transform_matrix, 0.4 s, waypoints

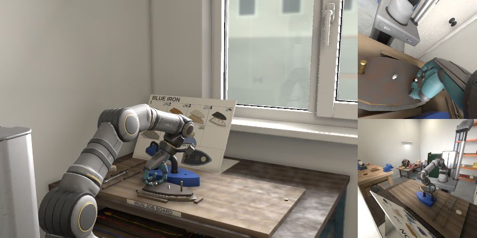R 483 11 37, 0 0 -100, -77 64 0, 9, tips 14 24 90, 14 55 92, 6 36 62. Base. Camera -578 -574 498, 89 42 -19, 42 -91 -1
matrix: -0.639 -0.769 0.003 0.483 -0.769 0.639 -0.001 0.011 -0.001 -0.003 -1.000 0.037; gripper: 0.009; thumb: 0.014 0.024 0.090; index: 0.014 0.055 0.092; middle: 0.006 0.036 0.062
base: 0.000 0.000 0.000

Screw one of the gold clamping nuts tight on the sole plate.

matrix: -0.617 -0.787 -0.002 0.483 -0.787 0.617 -0.003 0.011 0.003 0.000 -1.000 0.037; gripper: 0.006; thumb: 0.014 0.026 0.090; index: 0.014 0.052 0.092; middle: 0.006 0.037 0.061
